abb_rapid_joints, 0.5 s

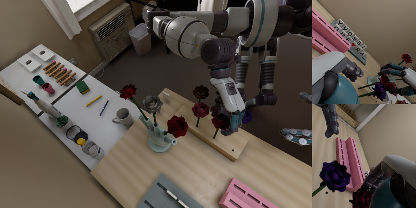R joints 3 97 54 123 83 -60 12, 669 -395 217, 27 -14 -95, 87 46 18, 61, tips 21 14 154, 30 95 155, 5 96 155. L joints 92 22 -36 113 85 -65 88, 641 -158 248, -50 -86 -15, -84 43 34, 119, tips 21 14 152, 30 -130 154, 6 -130 154. Torso joints 277. Base. Camera 966 -538 807, -51 -16 -84, -12 99 -11
T_ROB_R: MoveAbsJ [3.1,97.3,54.0,122.6,82.9,-59.9,12.1], vmax, fine, tool0;
T_ROB_R: g_MoveTo 60.9;
T_ROB_R: Set_thumb [21.4,14.4,153.6];
T_ROB_R: Set_index [29.6,95.5,154.9];
T_ROB_R: Set_middle [5.5,95.8,155.0];
T_ROB_L: MoveAbsJ [91.7,21.9,-36.3,113.2,85.4,-65.3,87.7], vmax, fine, tool0;
T_ROB_L: g_MoveTo 119.0;
T_ROB_L: Set_thumb [21.4,13.6,151.9];
T_ROB_L: Set_index [29.9,-129.7,153.6];
T_ROB_L: Set_middle [5.8,-130.2,154.5];
Set_torso [277.2];
Set_base [0.0,0.0,0.0];

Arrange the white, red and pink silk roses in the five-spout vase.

T_ROB_R: MoveAbsJ [5.0,98.7,55.0,121.1,85.6,-61.6,11.2], vmax, fine, tool0;
T_ROB_R: g_MoveTo 43.2;
T_ROB_R: Set_thumb [21.5,26.8,152.2];
T_ROB_R: Set_index [29.6,89.1,153.4];
T_ROB_R: Set_middle [6.4,90.9,153.6];
T_ROB_L: MoveAbsJ [91.7,22.0,-36.3,113.3,85.4,-65.3,87.7], vmax, fine, tool0;
T_ROB_L: Set_thumb [21.3,13.5,151.9];
T_ROB_L: Set_index [29.9,-129.5,153.6];
T_ROB_L: Set_middle [5.8,-130.0,154.5];
